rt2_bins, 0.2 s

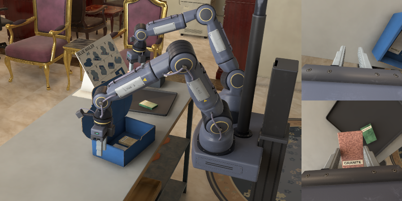R 546 -146 225, 14 -11 -98, -62 -78 0, 54. L 445 442 138, 7 1 -100, 11 -99 0, 30. Base. Camera -143 1520 945, 31 -84 -44, -94 -35 2

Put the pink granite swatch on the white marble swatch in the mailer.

0 106 149 150 128 129 138 152 128 128 128 128 128 128 185 128 128 128
